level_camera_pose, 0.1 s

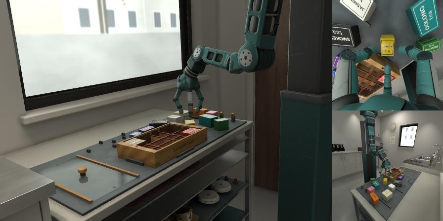R 82 283 1185, 0 100 0, 87 0 -49, 58, tips 0 -37 152, 32 18 153, -32 19 153. Base. Camera 381, -1 22 97, 100 6 0
R520571546500600500587500451058t500500500i500500500m500500500 B500500500

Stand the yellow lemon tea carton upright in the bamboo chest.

R520573546500600500587500451058i499500499
